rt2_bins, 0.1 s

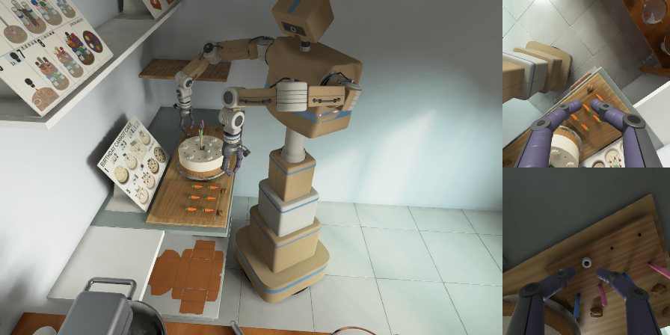R 396 -506 922, 0 0 -100, -88 -48 0, 29, tips 0 -23 146, 0 22 147. L 435 183 1121, 0 0 -100, 94 35 0, 12, tips 0 15 146, 0 -14 147. Base. Camera 835 1043 1893, -38 -68 -62, -88 47 3

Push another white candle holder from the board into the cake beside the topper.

0 127 128 120 128 128 128 209 128 130 127 128 125 127 128 128 128 128 128 128 232 128 128 128 128 128 128 128 128 128
